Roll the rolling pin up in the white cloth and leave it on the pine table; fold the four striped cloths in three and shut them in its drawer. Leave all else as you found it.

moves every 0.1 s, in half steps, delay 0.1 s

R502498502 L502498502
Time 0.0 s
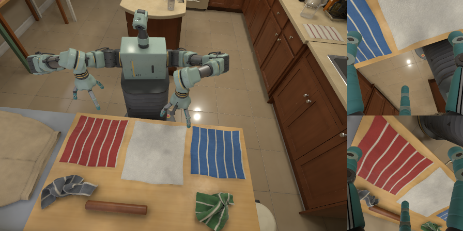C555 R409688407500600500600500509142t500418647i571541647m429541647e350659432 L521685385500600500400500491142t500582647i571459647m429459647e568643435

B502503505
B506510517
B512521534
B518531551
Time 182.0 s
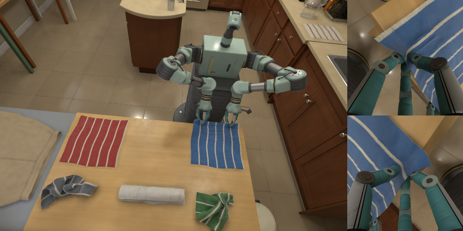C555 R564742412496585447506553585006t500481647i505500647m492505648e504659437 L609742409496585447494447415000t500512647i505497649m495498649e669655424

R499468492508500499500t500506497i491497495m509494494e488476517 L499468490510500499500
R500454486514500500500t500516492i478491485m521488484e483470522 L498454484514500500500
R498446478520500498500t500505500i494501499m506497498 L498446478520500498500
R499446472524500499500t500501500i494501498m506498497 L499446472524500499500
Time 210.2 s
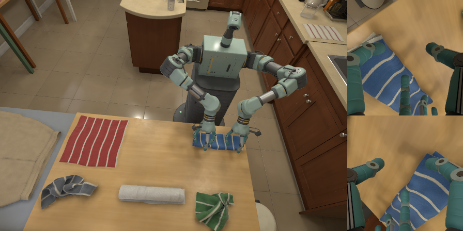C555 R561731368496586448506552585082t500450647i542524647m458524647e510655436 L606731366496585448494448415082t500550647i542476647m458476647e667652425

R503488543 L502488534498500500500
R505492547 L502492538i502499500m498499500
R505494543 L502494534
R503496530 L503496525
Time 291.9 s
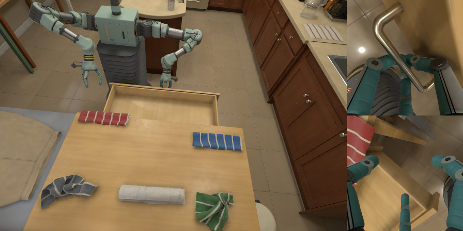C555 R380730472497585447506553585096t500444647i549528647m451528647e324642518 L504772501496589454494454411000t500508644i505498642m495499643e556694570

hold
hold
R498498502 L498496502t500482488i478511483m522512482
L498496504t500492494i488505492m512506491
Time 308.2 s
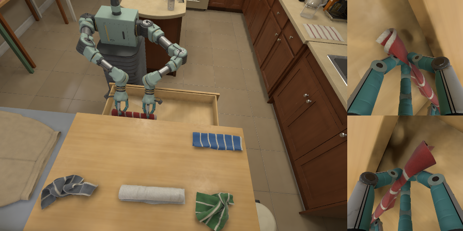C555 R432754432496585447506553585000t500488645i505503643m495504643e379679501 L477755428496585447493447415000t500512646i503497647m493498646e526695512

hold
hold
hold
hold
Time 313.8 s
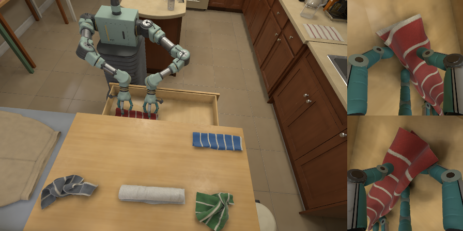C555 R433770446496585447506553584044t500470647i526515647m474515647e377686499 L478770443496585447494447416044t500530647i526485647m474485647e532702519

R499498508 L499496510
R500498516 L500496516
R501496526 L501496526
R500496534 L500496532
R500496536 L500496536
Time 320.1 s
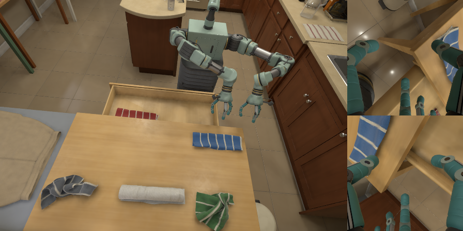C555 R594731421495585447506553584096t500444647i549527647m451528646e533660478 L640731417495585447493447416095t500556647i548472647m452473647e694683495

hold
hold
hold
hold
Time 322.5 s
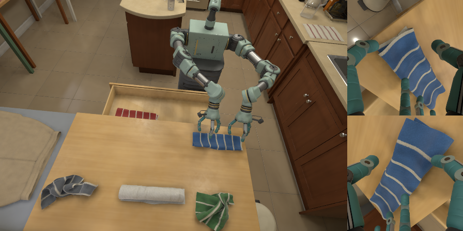C555 R569731386496582443506557582096t500444647i549527647m451528646e526671474 L614731382495582443494443418096t500556647i548472647m452473647e664685471

R455498453 L455496453
R471498473 L471496471
R485496488
hold
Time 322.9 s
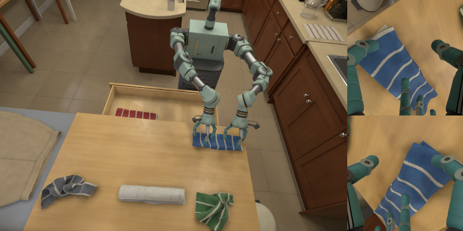C555 R562731377496581442506558581096t500444647i549527647m451528646e528676473 L607731374496581442494442419096t500556647i548472647m452473647e652685466

hold
hold
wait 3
R497496508
hold
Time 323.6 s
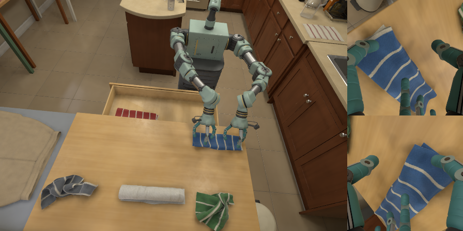C555 R562731377496581442506559581096t500444647i549527647m451528646e528677473 L607731374495581442494442419096t500556647i548472647m452473647e650686466

R497496508
hold
hold
R500504498504500500500 L500506498504500498500
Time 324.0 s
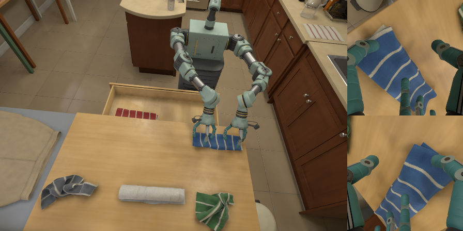C555 R562731377495581442506559581096t500444647i549527647m451528646e528677473 L607731374495581442494442419096t500556647i548472647m452473647e650686466

R501514494510500499500 L503514492510500499500
R503524494512500499500 L503522492512500499500
R502528500510500497500 L500526496510500499500
R499528506506500499500e571550510 L500526500
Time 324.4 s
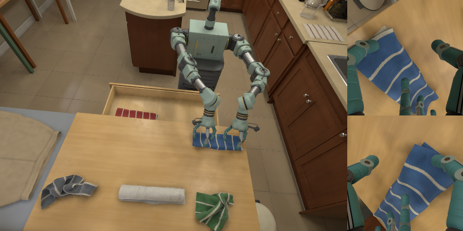C555 R562734375496584446506554584096t500444647i549527647m451528646e539683473 L607734372496584446493446416096t500556647i548472647m452473647e646686465

R499524510 L498522504
R497520512 L498518504
R497514512 L500514504
R495510511 L500510504
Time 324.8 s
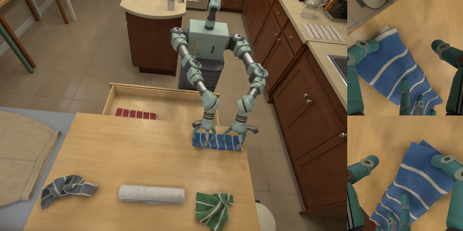C555 R563738375496585447507553585096t500444647i549527647m451528646e544687474 L607738372496585447493447416096t500556647i548472647m452473647e646688465

R495506511
R496502514i500501500 L499502508
R496502518 L499502512
R498502522i500503500 L500502516
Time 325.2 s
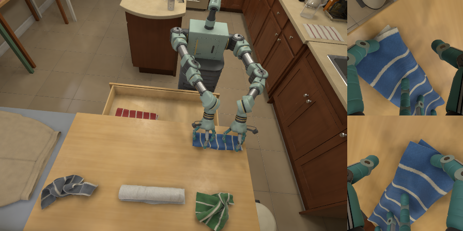C555 R563738376496585447506553584095t500444647i548526647m451527646e540686474 L607738373496585447493447416095t500556647i548473647m451473647e646689465

R497502524 L500500520m500499500
R497500526 L500500522m500498500
R499500528i500505500m501502501 L501500524i501497500
R499500528 L501500524
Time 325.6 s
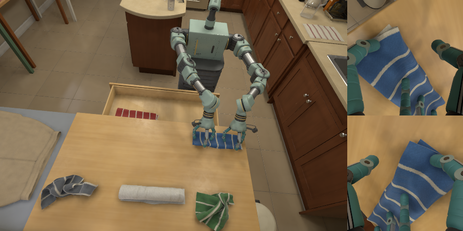C555 R563738378496585447506553584095t500444647i548526647m451527646e532682472 L607738375496585447493447416095t500556647i548474647m452473647e649689466

R501500530i501505500m501503501 L501500526i501496500m500497500
R499502530i501505500 L501500526
R500502532m500503500 L501500528i501496500
R498502532 L501500530i501496500
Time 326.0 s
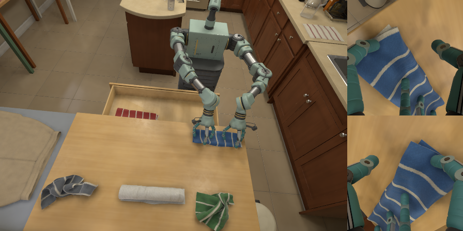C555 R563738382496585447506553584095t500444647i548527647m452527647e528679472 L608738378496585447493447416095t500556647i548473647m452473647e652688466

R500502534i502505499 L502500532
R500502536m500503499 L502500534i501495500m499497500
R500502536 L502502534
R502502538e476494501 L502502536
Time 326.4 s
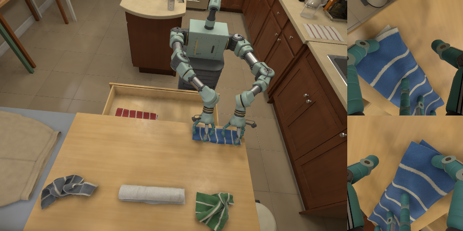C555 R563738387496585447506553584096t500444647i549528646m452528647e522675473 L608738383496585447493447416096t500556647i548472647m452472647e657688468

R500502540e474496501 L502502538
R501502542i501504501 L503502541
R501502544 L503502543
R501502544 L503502545
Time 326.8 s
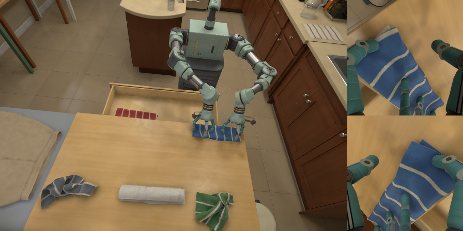C555 R564738392496585447506553584096t500444647i549528646m452529646e518673473 L608738389496584447493446416096t500556647i548472647m451472647e662687470

R501502546i500504501 L503502545
R501502542 L501502540
R500502534m499502500 L502502534
R499504524
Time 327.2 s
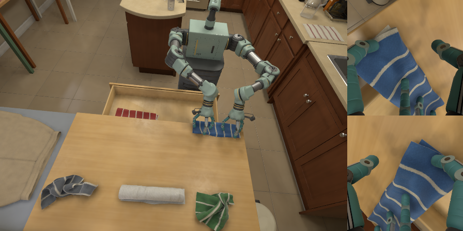C555 R564738398496585447506553584096t500444647i549528647m452529646e514670474 L609738395496584447493446416096t500556647i548472647m451472647e666687471

Rm499501501
Ri501505500
Ri501505499
hold
Ri501506499
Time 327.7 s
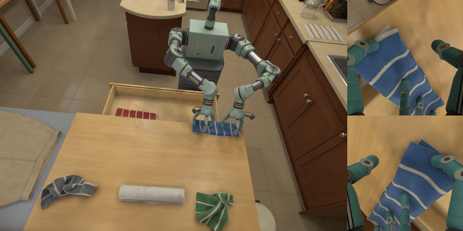C555 R564738400496585447506553584096t500444647i548528646m451528647e514669474 L609738396496585447493447416096t500556647i548472647m451472647e666687472

hold
R498498504 L500498504
R498492504i501505500 L500492504
R498482504m500501499 L500480504
R498470504m500501499 L500470504m500499499
R498462504i501502500m500500499 L500462504m500501500
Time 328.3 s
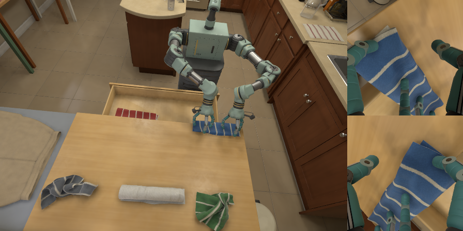C555 R564738400496585447506553585097t500444647i548531646m451529647e514669474 L609738396496585447493447416097t500556647i549470647m451470647e666686472

R500460504i500497500m500499500 L500460504i500502500
R499468506i500496500 L499468506i500503500
R499478508i499496500 L499476506i499503500m500501500
R500486520 L500486518
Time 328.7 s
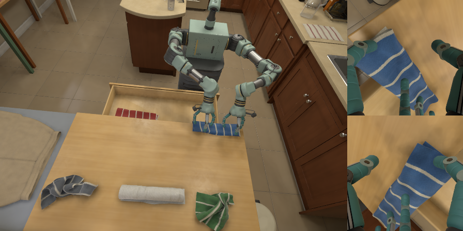C555 R564732400496585447507553585097t500444647i549530646m451528646e513666475 L609732396496585447493447416098t500556647i549470647m451471647e667683472

R501492540 L502492538
R503496561 L503496561
R503496577 L503496579
R503500579 L505500579
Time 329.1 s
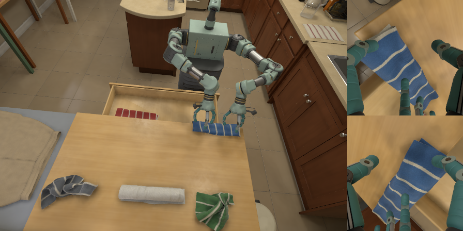C555 R565731404496585447507553585096t500444647i549528646m452528646e511663476 L609731400496585447493447416096t500556647i549471647m451472647e669682473

R504506569 L504506569
R502520553 L502520553
R502536536 L500536536
R500550522500500500500 L500550522
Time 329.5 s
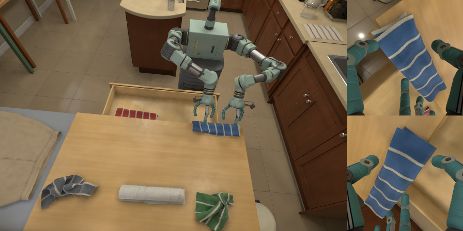C555 R565732415496585447507553584096t500444647i549528646m452528646e508660477 L610732412496584447493446416096t500556647i549471647m451472647e675682476

R499558512498500500500 L499556510500500500500
R498554502496500500500 L498554502496500502500
R499548494494500501500 L497546494492500501500
R498534486490500501500 L497534488490500501500
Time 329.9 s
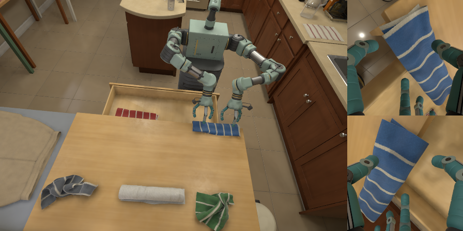C555 R565741417496584446507554584096t500444647i549528646m452528646e508666476 L610741414496584446493446416096t500556647i549471647m451472647e676688477

R496524479488500501500 L496524479490500501500e492518495
R495514471488500501500 L497514472490500501500e489514495
R495508469490500501500 L496508467490500501500
R495502469 L496502467
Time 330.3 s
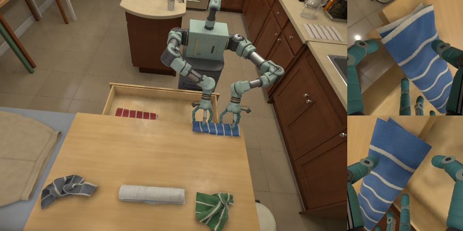C555 R565746414495581441506559581096t500444647i549528646m452528646e509669475 L610746410495581442494442419096t500556647i549471647m451472647e675691476

R497500473494500499500 L495500473494500501500
R496498481 L496496481
R497498490 L497496492496500500500
hold
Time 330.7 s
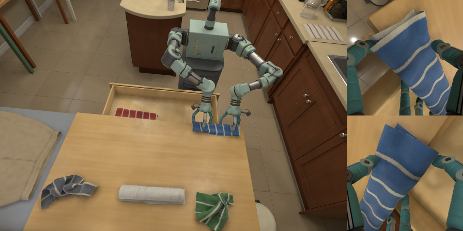C555 R565746409495579439506561579096t500444647i548528646m451528646e510671474 L610746406495579439494439421096t500556647i549471647m451472647e674692475

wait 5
R500498502
hold
hold
hold
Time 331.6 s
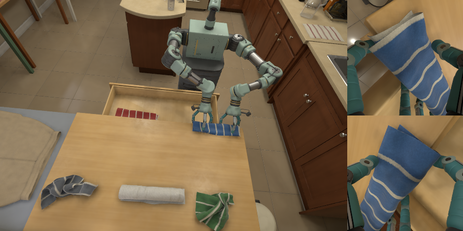C555 R565746408495579439506561579096t500444647i549528646m451528646e510671474 L610746405495579439494438421096t500556647i549471647m451472647e674692475

R498496502
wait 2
Rt500501500i497498500m503498500 L500494502t500498500i497502500m503502500
R498494504t500509500i488493500m512493500 Lt500491500i488508500m513507500
R498492504502500500500t500504500i496497500m504497500 L500492504502500500500t500496500i496503500m504503500
Rt500503500i496497500m504498500 L498492504t500498500i496502500m504502500
R500492504t500502500i497498500m503498500 L498490504502500500500t500498500i497502500m503502500
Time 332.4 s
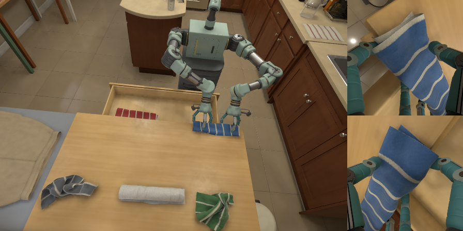C555 R565746409495579439506561579082t500449647i541524646m458524647e510671474 L610746405496579439494439421082t500550647i542475647m459476647e674692475

R500492504t500508499i490494499m510494499 L498492504t500492499i490506499m510506499
R499492506502500500500t500503500i498499500m502499500 L498492504502500500500t500483498i480512496m521512496
R499492506t500503500i496498500m504498500 L498492504t500481496i476514493m524514493
Rt500511498i487492497m514492497 L500490502502500500500t500479495i475516491m525515491
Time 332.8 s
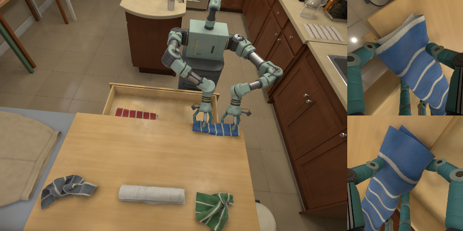C555 R565745409495580440506560579071t500454646i536521646m463521646e510670474 L610745406495580440494440420066t500543646i535479646m466479646e674691475

R498494504502500500500t500518497i479488494m521488494 L500488500t500504502i508498503m491497503
R498494502t500502501i500500501m500500501 Li517494505m482494505
R498492502502500498500t500501501i500500501m501499501 L498490498500500498500t500509503i520494506m478493506
R498490502502500498500t500504500i496497500m505496500 L498494500502500498500i514497503m486496503
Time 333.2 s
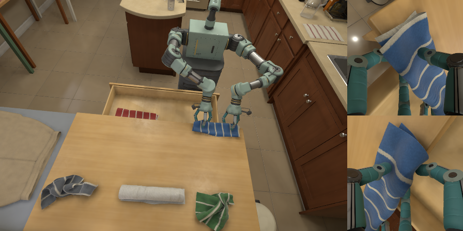C555 R565744410495580441506559580049t500464646i526516645m474516645e510670474 L610744406495580441494441420058t500538646i531480646m469481646e674690475

Rt500503500i503501501m497500501 L498492504t500497500i501502501m499501501
R498490504502500500500t500502500i498498500m502497500 L500492504502500500500t500494499i490507497m511506497
R498490504t500501501i503501502m497500501 L499490506t500487497i477512493m523512493
R500492504502500500500t500502500i497498500m503497500 L500490504502500500500t500480493i469517487m531516487
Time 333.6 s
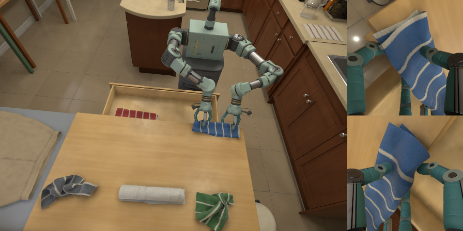C555 R565743410496581442506558581047t500467646i527516645m474516646e509669475 L610743406496581442494442419061t500535646i536480648m464481648e674690475

R500492504t500508498i490494497m510493497 L498490502t500480492i473516487m527516487
R500494504t500515495i480488491m520488491 L498490500t500485495i481513491m519513491
R498492504502500500500t500517494i479487490m522487489 L498492504502500500500t500494500i495504500m505504500
Rt500519492i477486487m524485486 Lt500503504i505497506m495497506
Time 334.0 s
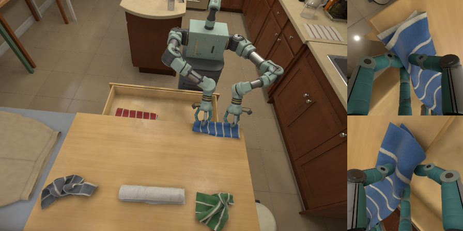C555 R565743410496582443506557582022t500478643i514509641m485510642e510668475 L610742406496582443494443418002t500513639i506496636m494497636e674689475

R498492504502500500500t500516493i483490490m517489490 L497490506502500498500t500504504i507496507m493496507
R499492506502500498500t500510497i490494496m510494496 L497492506502500498500t500501503i505498505m495497505
R499490506i491495496m509495497 L498490504t500498501i502499503m498498503
R497492506502500498500t500510496i490494495 L500492504502500500500t500499501i502499502m498498502
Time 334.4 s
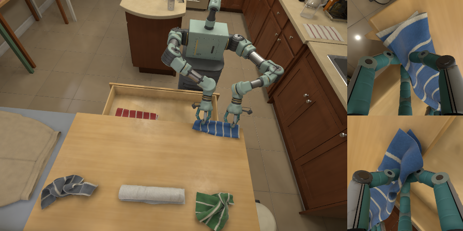C555 R565742410495582443506557582002t500486642i506503638m495503638e509668475 L610742407496582444494443418013t500517644i511493643m488494643e673688475

R497492506t500510497i492496498m508496498 L500492504502500500500t500501501i503498502m497498502
R498492504502500500500t500507499i495498500m505498501 L499492506t500503501i504498502m496498502
R500492504502500500500t500505499i497499501m503499501 L499492506502500500500t500501502i501499502m499500502
R500492504t500504499i498499501m502499501 L499492506t500497500i496502499m503502499
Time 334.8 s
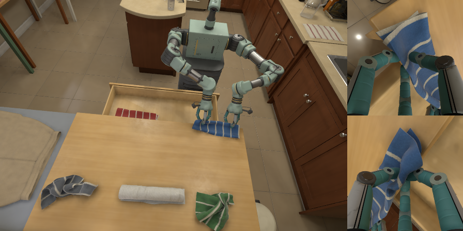C555 R565741411496583444507556583002t500486645i506504642m495503641e509667475 L610741407496583444494444417017t500516645i514492645m486492645e673688475

R499492506502500500500t500505498i496498499 L498492504502500500500t500499501i498501501m501501501
R499492506502500500500t500509496i491495495m508495496 L498492504502500498500t500498499i497502499m503502499
Rt500514493i486491490m513492491 L498494504t500492496i489506494m511506494
R498496504502500500500t500521488i477486482m522487482 L497496506502500498500t500496501i497502501m503502501
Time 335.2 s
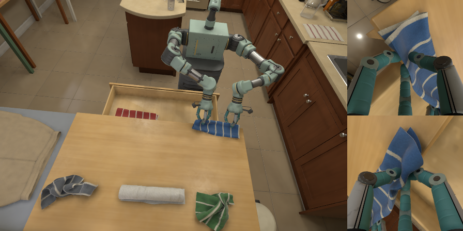C555 R565740411496584446506555584002t500486645i506505644m495504643e509667475 L610740408496584446494445416013t500515646i512493646m487493646e673687475

R498498504t500522487i477486481m522486481 L499498506502500500500t500499502i499501502
R498500504502500498500m523486481 Lt500504502i505498502m499500503
Ri477485481 L500498504502500500500t500504500m503502501
R498500504502500498500i477485480m523485480 Li503498500m504502500
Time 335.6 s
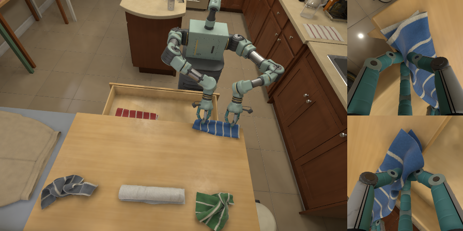C555 R565740411496584446506554584001t500488645i506505643m496504643e509667475 L610740408496584446494446416008t500513647i510494647m490494647e673687475

R498498504 Lm505503500
Lm505503500
Lm505503500
Lm505503499
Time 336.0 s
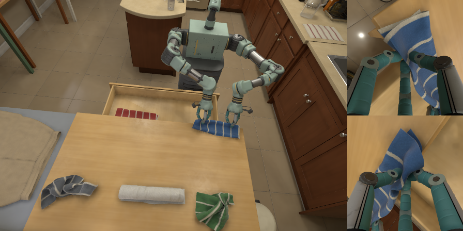C555 R565740412496585447507553585001t500488645i506505643m496504643e509667475 L610740408496585447494447415008t500516647i513493647m495497647e673687475

Lt500491496i489507494m511506492
Lt500481490i477513485m521512482
Lt500474485i471517476m528516472
Li473515478
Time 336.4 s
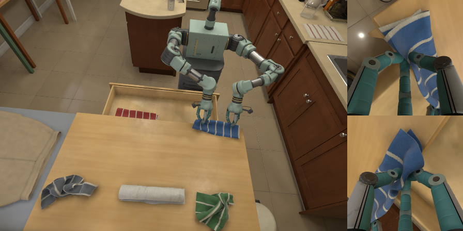C555 R565740412496585447507553585001t500488645i506505643m496504643e509667475 L610740408496585447494447416001t500514646i509495645m499498646e673687475

Lt500477486
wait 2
R500494504 L498494504
R500492504 L499490506
R500484504 L499484510
R499480506 L500480514
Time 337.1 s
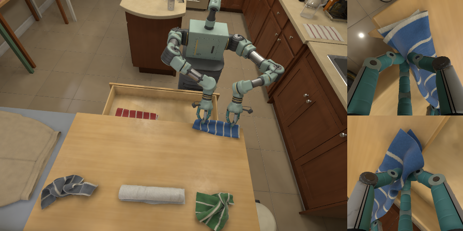C555 R565740412496585447507553585001t500488645i506505643m496504643e509667475 L610740408496585447494447416000t500513646i508496644m499498646e673686475

R499476506 L500476518
R499474508 L500476522
R499474510e504482504 L499474524
R499474512 L501474524
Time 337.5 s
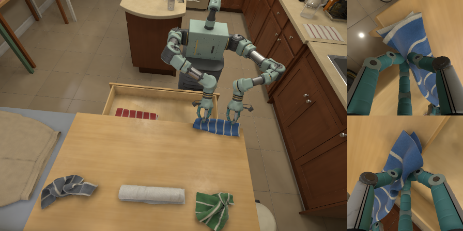C555 R565737412496585447507553585001t500488645i506505643m496504643e509664476 L610737411496585447494447416000t500513646i508496644m499498646e675684476

R498476514 L501474526
R498476516 L501476528
R494478521 L494478534
R487476527 L488476537
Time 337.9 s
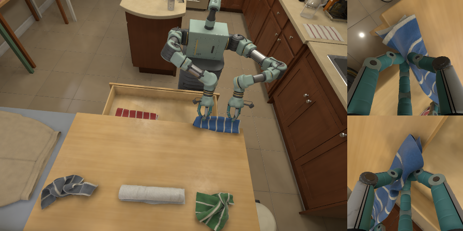C555 R565734414496585447507553585001t500488645i506505643m496504643e509661477 L611734414496585447494447416000t500513646i508496644m499498646e676682477

R474476537 L475476543
R460476548 L462476550
R448480553 L448480551
R438482549 L438482547
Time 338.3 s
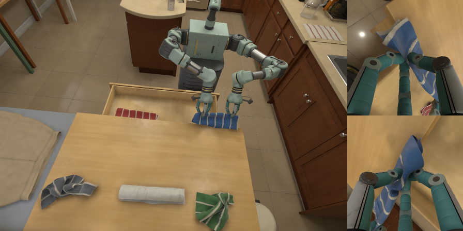C555 R563731418496585447507553585001t500488645i506505643m496504643e504658479 L608731420496585447494447416000t500513646i508496644m499498646e676680477

R431490541 L431488539
R426494530 L424494530
R417500523 L417500521
R409506520 L407504518
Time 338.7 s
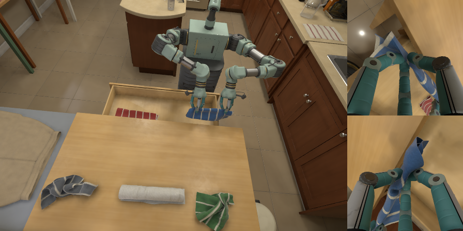C555 R551729425496585447507553584001t500488645i506505643m496504643e491655484 L596729427496585447494447416000t500513646i508496644m499498646e666677472

R401510517 L402508515
R398512517 L398512517
R402516515e423514538 L402516515
R410518514 L410518514
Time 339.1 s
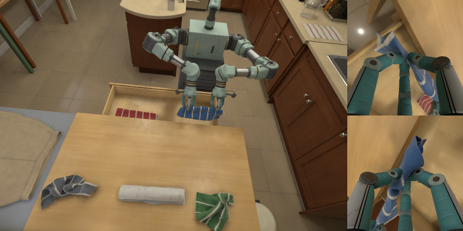C555 R536731428497585447507553585001t500488645i506505643m496504643e477657490 L581730429496585447494447415000t500513646i508496644m499498646e651677467

R428520510500500502500 L426520510
R445522508 L445522508
R461526504 L463526504
R472532499 L474534499
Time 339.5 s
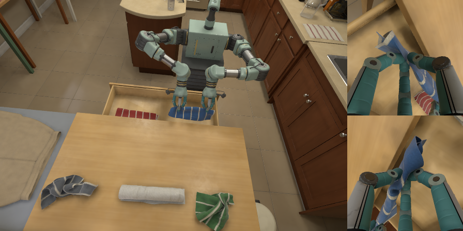C555 R525734429496585447507553584001t500488645i506505643m496504643e471658493 L570733430497585447494447415000t500513646i508496644m499498646e643678465

R481540494 L481542494
R485548490 L485550490e478528496
R487558487 L487556487e482526496
R488562485 L490562485e484528496
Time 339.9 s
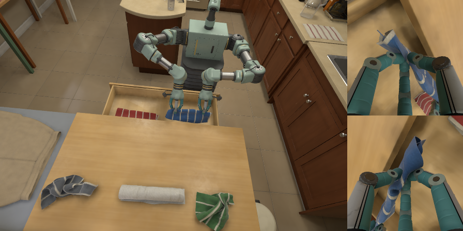C555 R521740428496585447506553585001t500488645i506505643m496504643e468663493 L566740429496585447494447415000t500513646i508496644m499498646e638682464

R492558483 L492558485e488534497
R496550485 L496550485e492536497
R499536490 L499536490e492526499
Le496514500
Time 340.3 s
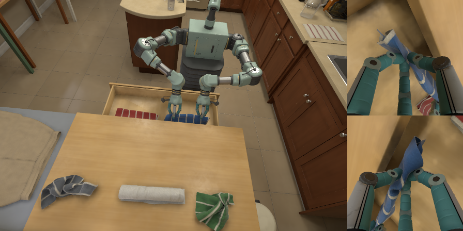C555 R519750425496585447507553585001t500488645i506505643m496504643e469670490 L565750426496585447494447415000t500513646i508496644m499498646e636687464

hold
hold
hold
hold
